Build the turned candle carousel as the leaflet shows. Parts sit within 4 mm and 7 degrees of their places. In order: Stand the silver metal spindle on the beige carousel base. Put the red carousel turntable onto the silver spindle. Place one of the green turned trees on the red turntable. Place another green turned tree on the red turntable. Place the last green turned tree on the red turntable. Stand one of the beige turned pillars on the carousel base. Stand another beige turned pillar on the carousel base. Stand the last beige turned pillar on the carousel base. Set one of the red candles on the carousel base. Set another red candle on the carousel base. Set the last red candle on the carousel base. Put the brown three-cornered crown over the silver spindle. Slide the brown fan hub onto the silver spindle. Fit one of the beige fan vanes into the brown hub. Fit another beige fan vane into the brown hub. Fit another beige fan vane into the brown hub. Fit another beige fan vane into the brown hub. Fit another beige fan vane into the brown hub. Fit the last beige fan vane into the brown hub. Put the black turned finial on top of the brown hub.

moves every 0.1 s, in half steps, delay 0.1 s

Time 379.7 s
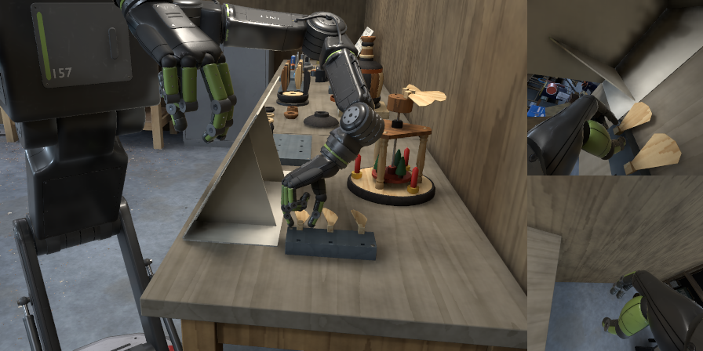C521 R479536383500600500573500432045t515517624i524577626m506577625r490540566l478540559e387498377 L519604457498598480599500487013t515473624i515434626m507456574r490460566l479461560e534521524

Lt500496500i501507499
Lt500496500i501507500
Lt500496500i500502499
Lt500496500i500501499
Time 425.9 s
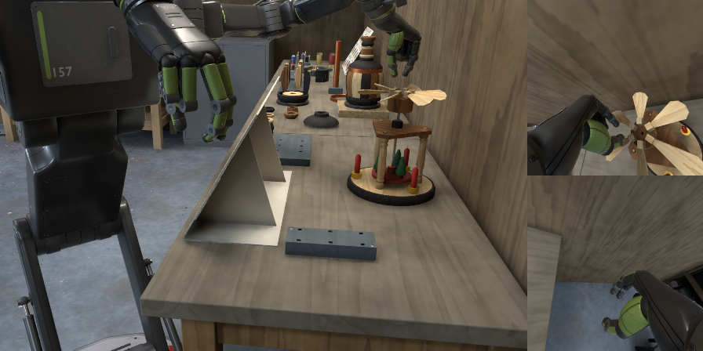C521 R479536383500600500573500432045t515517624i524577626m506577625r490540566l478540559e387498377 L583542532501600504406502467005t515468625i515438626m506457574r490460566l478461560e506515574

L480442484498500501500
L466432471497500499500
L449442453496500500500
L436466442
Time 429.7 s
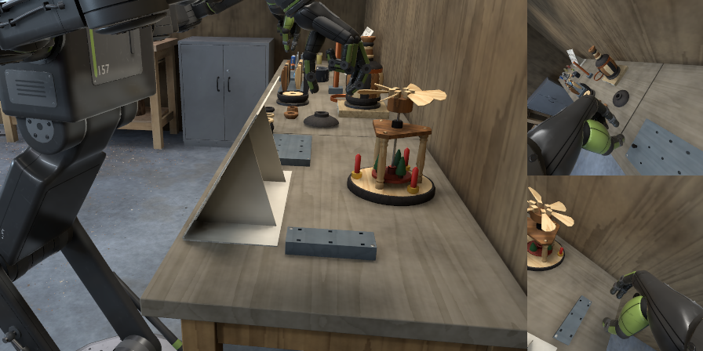C521 R529536447500600500599500488045t515517624i524577626m506577625r490540566l478540559e459498388 L522536609500600500443500418006t515468625i515438626m506457574r490460566l478461560e442514618

Lt500536500i504469501m499460548
Lt500535497i506471498m499448542
Li506479496m501456520
Li505489497m501471503
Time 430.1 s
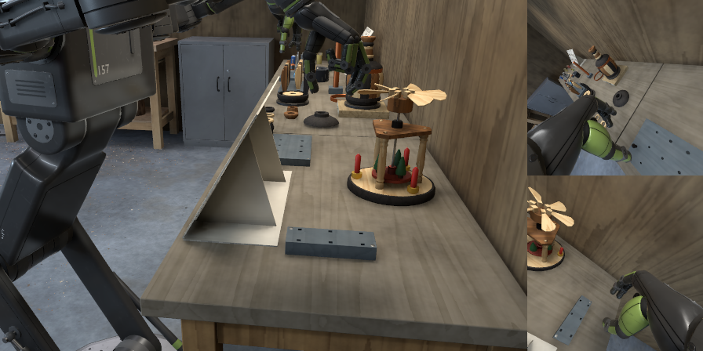C521 R529536447500600500599500488045t515517624i524577626m506577625r490540566l478540559e459498388 L522536609500600500443500418072t515502626i519405627m505424623r490460566l478461560e442514618

Lm501485499
hold
L494500501t500490501i500511500m501510499
L487508510t500489501i500512500m500511499
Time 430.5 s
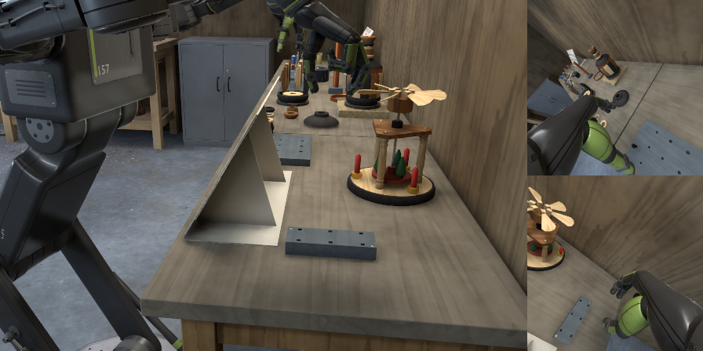C521 R529536447500600500599500488045t515517624i524577626m506577625r490540566l478540559e459498388 L522536609500600500443500418096t515512623i524396625m506394626r490460566l478461560e442514618

L479522524t500486501i500511500m500511500
L474538533t500488500i500511500m500512500
L469554536500502500500t500488500i500513500m500512500
L467568536t500488500i500512500m500512500
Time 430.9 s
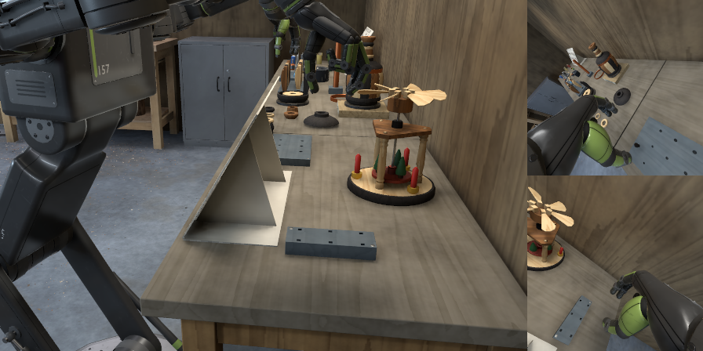C521 R529536447500600500599500488045t515517624i524577626m506577625r490540566l478540559e459498388 L519541614500600500443500418072t515497625i524410625m506408625r490460566l478461560e434515618

L469578534500502498500t500489500i500512500m500512500e444510495
L474582531500502498500t500490500i500505500m500512500e454512494
L479584524500504500500t500492500i500505500m500505500e464506495
L483588520t500498500i500503500m500504500e474504497
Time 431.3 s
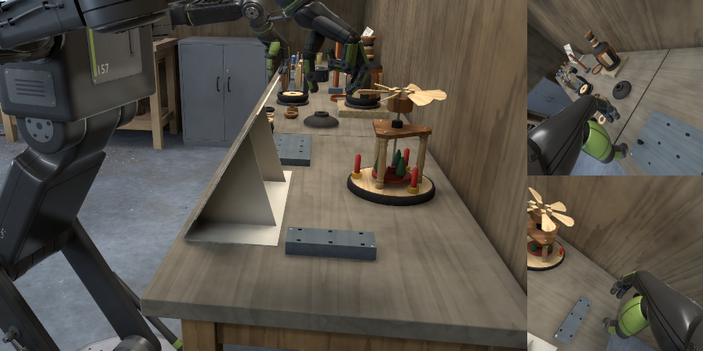C521 R529536447500600500599500488045t515517624i524577626m506577625r490540566l478540559e459498388 L513558621500600500442500419043t515483625i524425626m506424625r490460566l478461560e422516617

L486588516t500497500i500503500e484508498
L489586511500502498500t501497499m500503499r500500499l500500499e498506498
L491582507t500498500m500501500r500499500l501500500e500508500
L494568503
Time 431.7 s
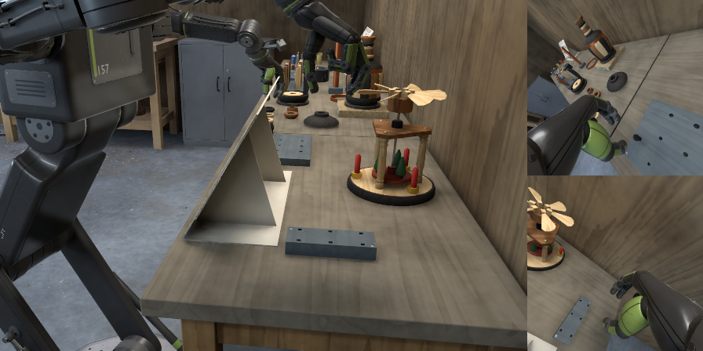C521 R529536447500600500599500488045t515517624i524577626m506577625r490540566l478540559e459498388 L510579625500600500440499420035t515478624i524428625m506428625r490460566l478461559e419518617

L496554501r500500501
L498538500
L498524500502502500500
L498510498
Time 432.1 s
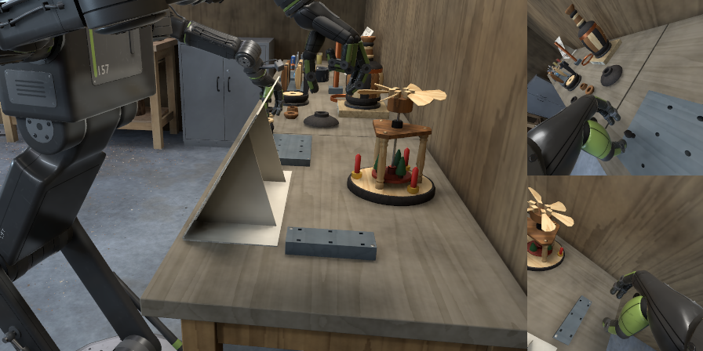C521 R529536447500600500599500488045t515517624i524577626m506577625r490540566l478540559e459498388 L510591626500600500440500420034t515478625i524428625m506429625r490460566l479461560e421519617

L496500498500500500500
hold
hold
hold
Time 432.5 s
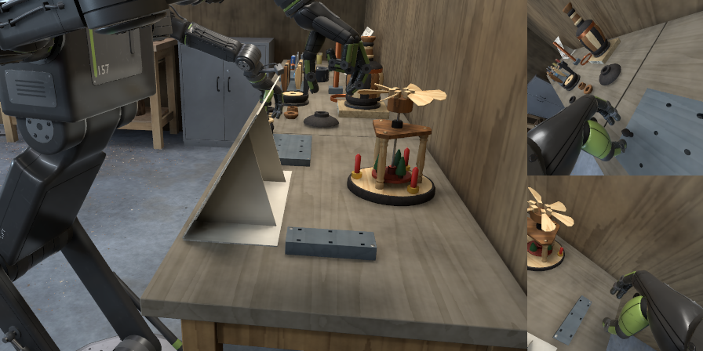C521 R529536447500600500599500488045t515517624i524577626m506577625r490540566l478540559e459498388 L510593626500600500439500421034t515478625i524428625m506429625r490460567l479461560e422519617

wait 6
L498514500
L500528500
L500530500
L498524498
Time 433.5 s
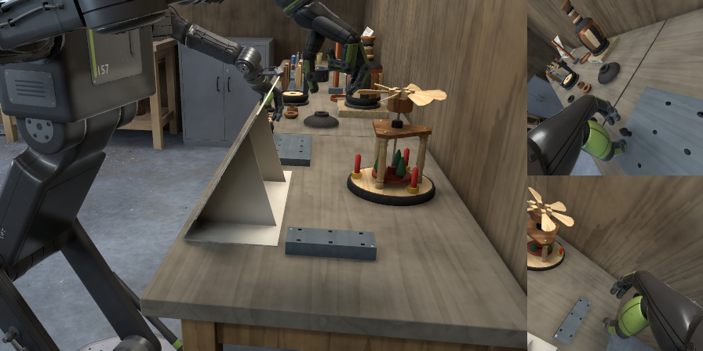C521 R529536447500600500599500488045t515517624i524577626m506577625r490540566l478540559e459498388 L510596626500600500439500421034t515478625i524428625m506429625r490460567l479461560e423519617

L498518498
L498512500
hold
hold
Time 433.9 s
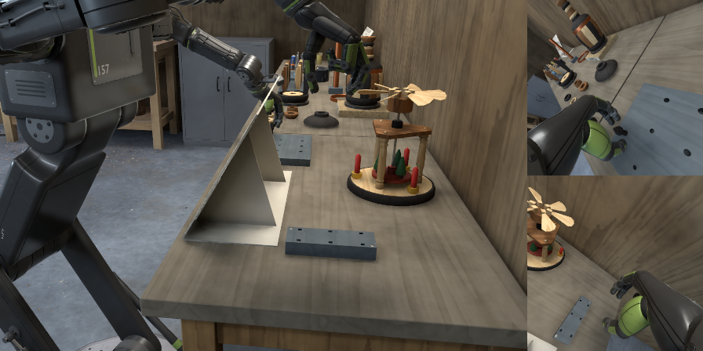C521 R529536447500600500599500488045t515517624i524577626m506577625r490540566l478540559e459498388 L510601626500600500439500421034t515478625i524428625m506429625r490460567l479461560e425520618

hold
Lt500494500i500505500m500505500
hold
Li500505500m500505500
Lt500495500i500505500m500505500
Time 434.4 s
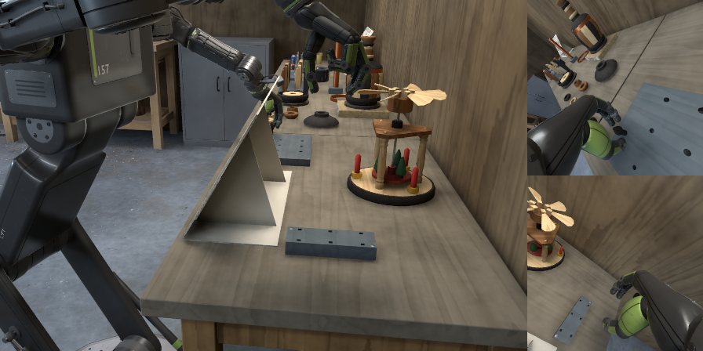C521 R529536447500600500599500488045t515517624i524577626m506577625r490540566l478540559e459498388 L510601626500600500439500421027t515474625i524432626m506432625r490460567l479461560e425520618

Lt500495500i500505500m500505500
Li500505500m500505500
Lt500495500i500506500m500505500
Lt500495500i500506500m500505500
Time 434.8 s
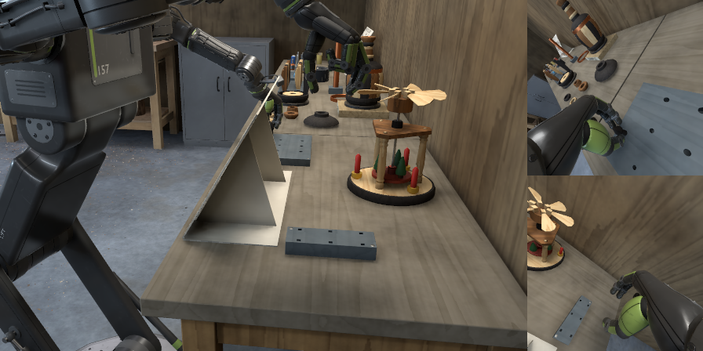C521 R529536447500600500599500488045t515517624i524577626m506577625r490540566l478540559e459498388 L510601626500600500439500421015t515468625i524438626m506438625r490460567l479461560e425520618

Lt500495500i500506500m500505500
Lt500497499i500502499m500501499
Lt500496498i499502499r500500498l500500499
Lr500500497l500500498
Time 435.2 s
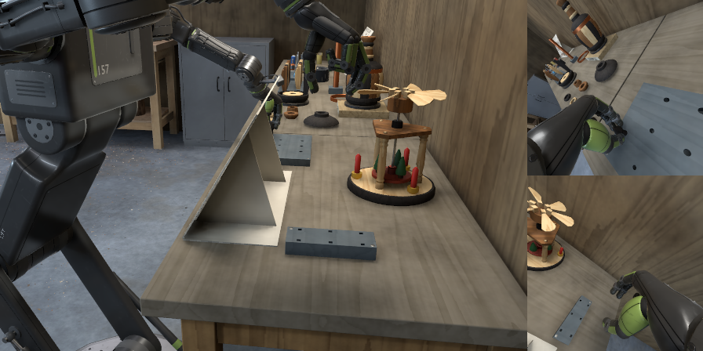C521 R529536447500600500599500488045t515517624i524577626m506577625r490540566l478540559e459498388 L510601626500600500439500421010t515467625i524442626m506442626r490460567l479461560e425520618

L498494500t501496499
L498488498r500499498l500499498
L496482498e490504499
L496476499
